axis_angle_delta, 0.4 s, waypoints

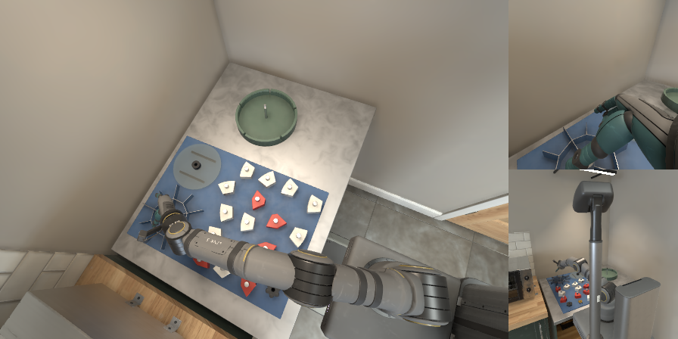R 758 97 136, 61 33 -72, 48 -88 0, 58, tips 13 -8 104, 13 87 104, 5 37 62. Base. Camera 344 71 855, 24 -28 -93, -90 -43 -10

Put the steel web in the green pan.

position: 0.0 0.1 -5.5; rotation: 0.40 -0.54 0.74 0.7; gripper: 3.2; thumb: 0.0 1.6 0.1; index: 0.0 -1.7 0.1; middle: 0.0 0.0 0.1
base: 0.0 0.0 0.0
